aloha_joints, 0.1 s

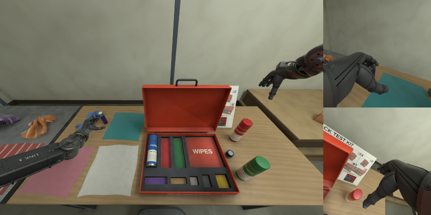R joints 143 75 -128 100 -99 73 -140, 517 -441 393, 0 0 -100, 95 -30 0, 81, tips 13 -10 103, 18 89 104, 3 90 105, -11 90 102, -24 88 86. L joints 37 80 -73 111 -33 -36 169, 534 357 154, 67 -47 -58, -70 -66 -27, 59, tips 12 -4 105, 18 -76 105, 3 -76 105, -11 -76 102, -23 -75 91. Torso joints 775. Base. Head 0 43. Camera 136 0 650, 73 0 -68, 0 -100 0
[0.650, 1.388, -1.279, 1.936, -0.573, -0.632, 2.948, 0.74, 0.012, -0.004, 0.105, 0.018, -0.076, 0.105, 0.003, -0.076, 0.105, -0.011, -0.076, 0.102, -0.023, -0.075, 0.091, 2.501, 1.317, -2.236, 1.742, -1.733, 1.268, -2.444, 1.00, 0.013, -0.010, 0.103, 0.018, 0.089, 0.104, 0.003, 0.090, 0.105, -0.011, 0.090, 0.102, -0.024, 0.088, 0.086, 0.775, 0.000, 0.000, 0.000, 0.000, 0.751]

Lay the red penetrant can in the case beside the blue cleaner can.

[0.252, 1.279, -0.847, 1.849, -0.699, -0.634, 3.050, 0.74, 0.012, -0.003, 0.105, 0.018, -0.076, 0.105, 0.003, -0.076, 0.105, -0.011, -0.076, 0.102, -0.023, -0.075, 0.091, 2.503, 1.317, -2.235, 1.741, -1.732, 1.271, -2.445, 1.00, 0.013, -0.010, 0.103, 0.018, 0.089, 0.104, 0.003, 0.090, 0.105, -0.011, 0.090, 0.102, -0.024, 0.088, 0.086, 0.774, 0.000, 0.000, 0.000, -0.002, 0.750]
